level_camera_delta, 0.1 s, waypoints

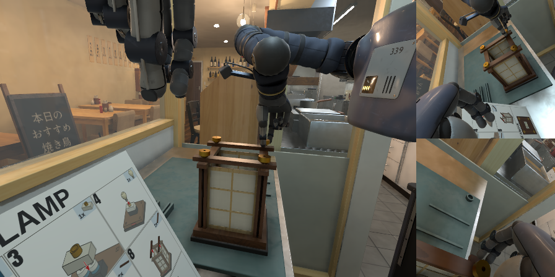R 154 140 557, 0 100 0, 42 0 91, 28, tips 15 26 125, 24 68 126, 6 69 126, -10 40 66, -21 40 60. L -32 -3 152, 0 100 0, -5 0 -100, 20, tips 15 -29 124, 24 -65 125, 6 -64 125, -10 -40 66, -21 -39 60. Base. Camera 380, 1 24 97, 100 -2 0

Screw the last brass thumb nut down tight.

R500501500500500500488t500506500i500493500m500494500r500500499l500500500 L500500500500500500501t500500500i500500500m500500500r500500499l501500499 B501500500
